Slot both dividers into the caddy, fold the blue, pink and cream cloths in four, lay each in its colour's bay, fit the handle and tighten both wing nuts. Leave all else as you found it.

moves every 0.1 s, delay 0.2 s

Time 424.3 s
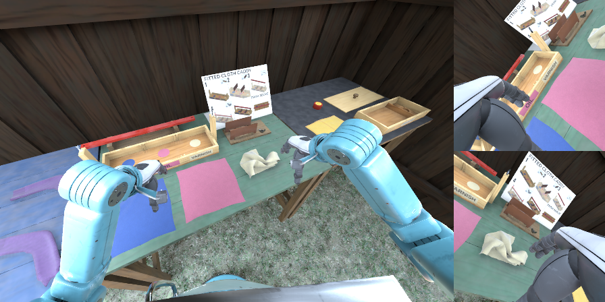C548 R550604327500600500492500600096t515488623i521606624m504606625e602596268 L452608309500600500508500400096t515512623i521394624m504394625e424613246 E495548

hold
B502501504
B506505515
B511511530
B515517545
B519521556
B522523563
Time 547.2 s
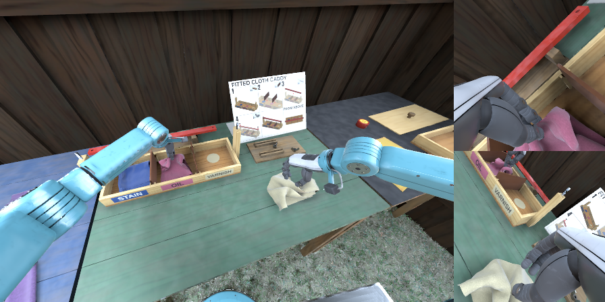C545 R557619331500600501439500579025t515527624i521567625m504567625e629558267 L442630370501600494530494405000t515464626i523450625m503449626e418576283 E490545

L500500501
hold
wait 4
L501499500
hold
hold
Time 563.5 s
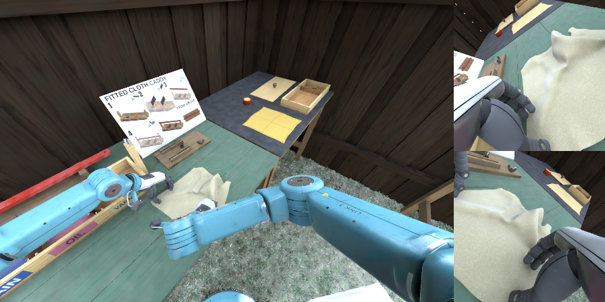C545 R480642305491599505544499590045t515517624i521577625m504578625e544590296 L440642330510599497456501410046t515483624i521423625m504423625e386584250 E490545

R485503481499503500500m500499500e478494496 L485503485
R486503483e480491498 L487503487498502500500
R490503488499502501500e486493498 L490503491498502500500
R495502494499501501500 L495503495
Lm500500501
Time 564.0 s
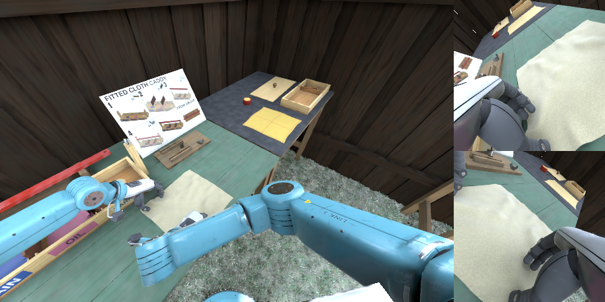C545 R472642295492599506549499587045t515517624i521577625m504577625e532589292 L433642323510599496451501413045t515483624i521423625m504424625e380580243 E490545

hold
hold
R500494500e497488508 L499497498
R500485500e494477515 L499489498m500499500
R500480500e493474515 L501479496
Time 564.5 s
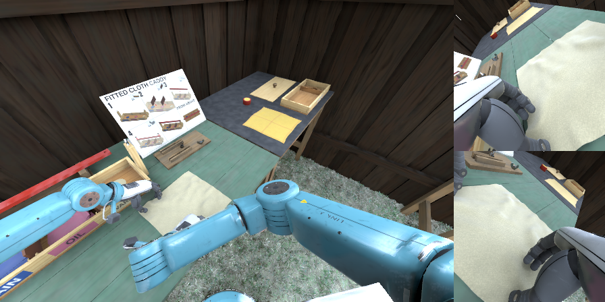C545 R471642294491599506550500586045t515517624i521577625m504576625e530588292 L432642322510599496450501413045t515483624i521423625m504424626e379579242 E490545

R500481499m500501500e493477512 L502474492
R500488500e496485507 L503474485
R500496500 L503477479
L503483480
L503490486
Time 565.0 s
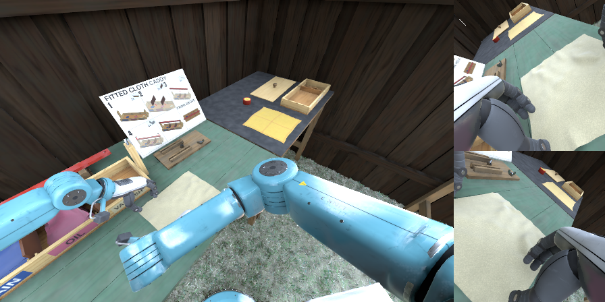C545 R471634294490599505550500587045t515517624i521577625m504577626e528577298 L432632318509599495450500413045t515483624i521423625m504423625e376575240 E490545

L502495493
hold
hold
hold
B501498503
B503493513
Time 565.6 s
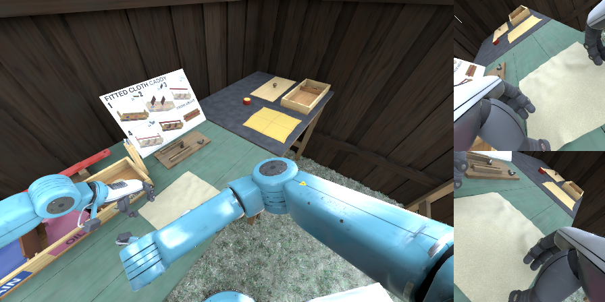C545 R471634294491599505550500586045t515517624i521577625m504577626e528577298 L433627311509599495450500413045t515483624i521423625m504423625e373571235 E490545

B506486527
B510478540
B514472551
R501500501 B516467560
B517464567
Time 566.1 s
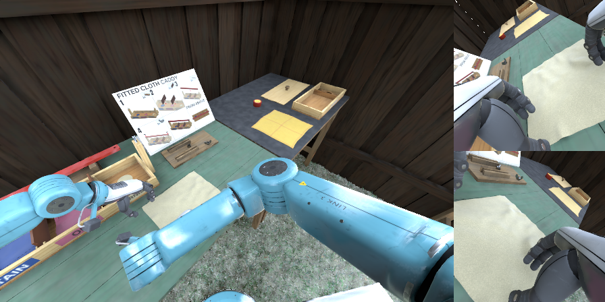C545 R471634294491599505550500586045t515517624i521577625m504577626e528577299 L433627311510599495450500413045t515483624i521423625m504423625e374571236 E490545

B519462571
B519462571
B519463569
B517465564
B515469557
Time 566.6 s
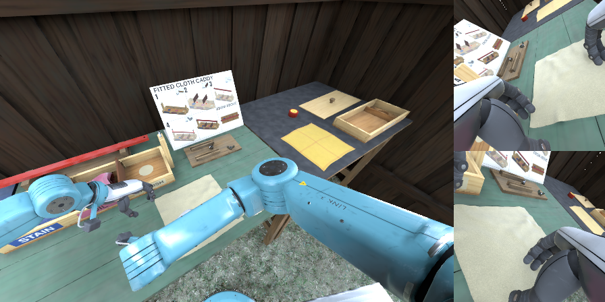C545 R471634294491599505550500586045t515517624i521577625m504577626e528577296 L433627311510599495450500413045t515483624i521423625m504423625e372571238 E490545

B512475547
B509482536
B505489522
B502495509
hold
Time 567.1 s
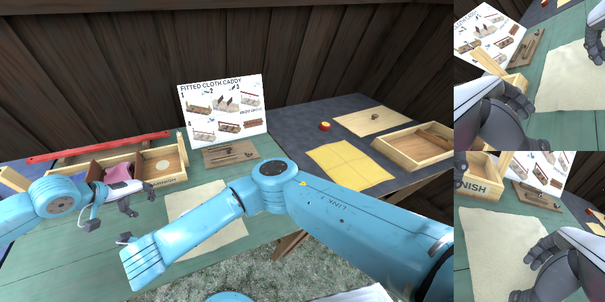C545 R471634294491599505550500586045t515517624i521577625m504577626e528577298 L433627311509599495450500413045t515483624i521423625m504423625e373571236 E490545

hold
E502500
E518500
E543500
E564500
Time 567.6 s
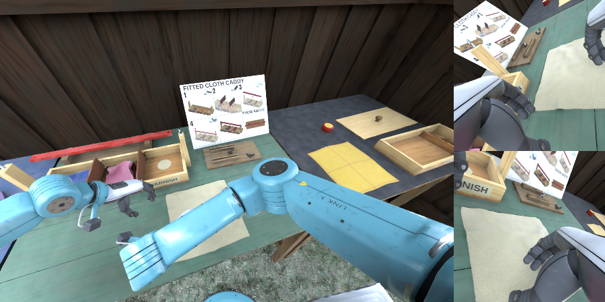C545 R472634294491599505551500586045t515517624i521577625m504577626e528577298 L434627312509599494449500414045t515483624i521423625m504423625e373571236 E491545

E566500
E546500
hold
hold
hold
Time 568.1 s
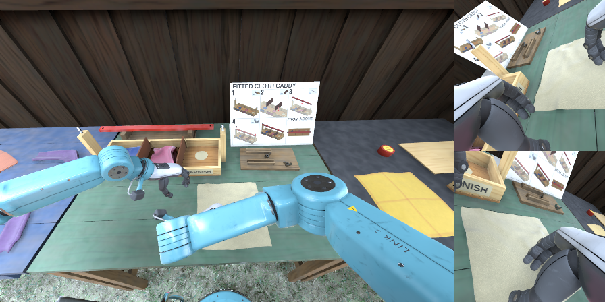C545 R491634300493599508573500569045t515517624i521577625m504577626e546577288 L459627327508599492427500431045t515483624i521423625m504423625e380571272 E507545

hold
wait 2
R508500503500495500500e512502501 L505502497500495500500
R517500508500488500500e527503502 L511504494500488500500
R529500514500481500500e545498505 L519507490500481501500
R538501519500475500500 L525509487500475501500
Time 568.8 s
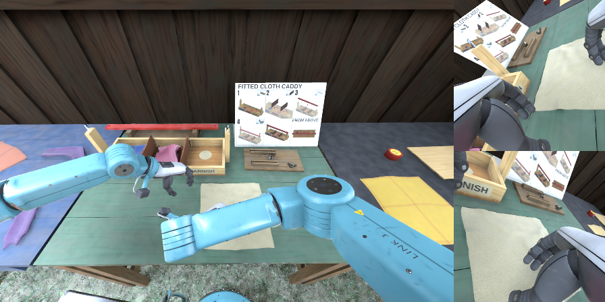C545 R493634300493599507572500569045t515517624i521577625m504577626e549578287 L462627327508599492428500431045t515483624i521423625m504423625e382572274 E508545

R544501521500470500500 L528510485500471500500
R546500521500469500500 L529509485501469500500
R545499520500470500500 L529509485501469500500
R541499519500473500500 L527508486500472500500
R531500514499479500500 L520507489500478501500
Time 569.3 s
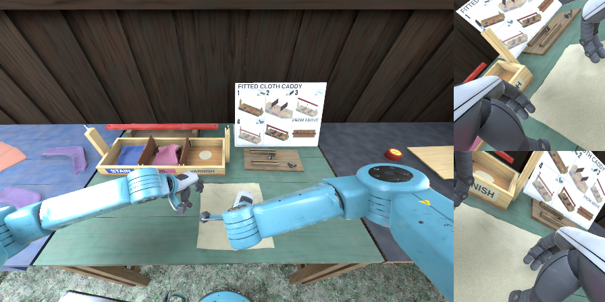C545 R513635310490599504533500594045t515517624i521577625m504577626e580570289 L474632321510599496466500406045t515483624i521423625m504423625e392587274 E508545

R520500509499486500500 L513505493500485501500
R509500505500493501500 L507503496500493501500
R503500502
R500500500500500500500 L500500500500500500500
R500500500
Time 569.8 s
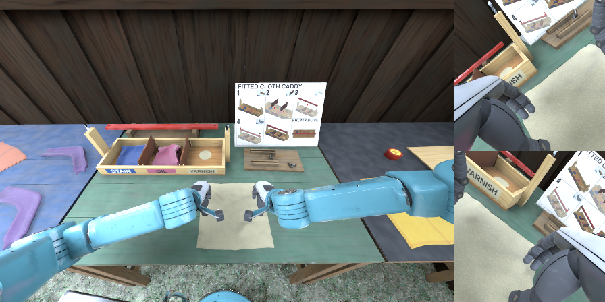C545 R527634316490599500500500600045t515517624i521577625m504577626e600560283 L484635316511599500500500400045t515483624i521423625m504423625e408601273 E508545

R500501500 L500501500
R500506500 L500506500
R500512500 L500512500
R500516500 L500516500
R500517500 L500517499
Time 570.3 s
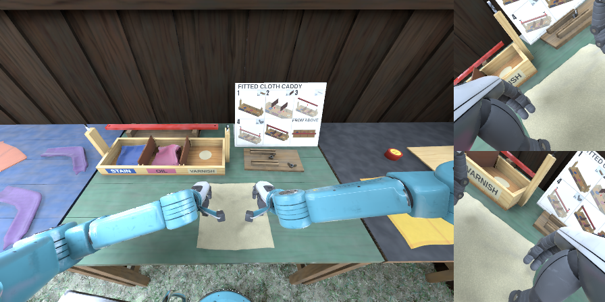C545 R527635316490599500500500600045t515517624i521577625m504577626e600561283 L484636316511599500500500400045t515483624i521423625m504423625e409601273 E508545

R500514500 L500514499
R500510500 L500510500
R499505500
hold
R500503499
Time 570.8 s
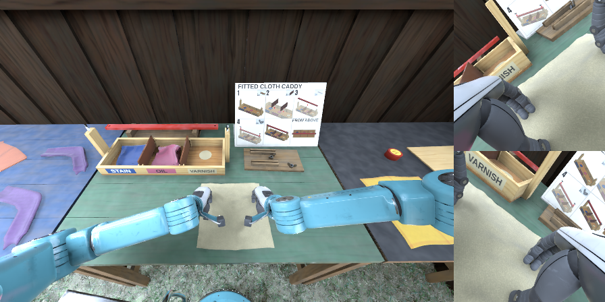C545 R527642316490599500500500600045t515517624i521577625m504577625e599566282 L484642316511599500500500400045t515483624i521423625m504423625e408603270 E508545

Rt500503500i500497500m500498501 Lt500497500i500503500m500502501
Rt500505500i500495500m500496501 Lt500495500i500505500m500504501
hold
Rt500504500i500495500m500496500 L500504499t500496500i500505500m500505500
Rt500504500i500495500m500496500 Lt500496500i500505500m500505500
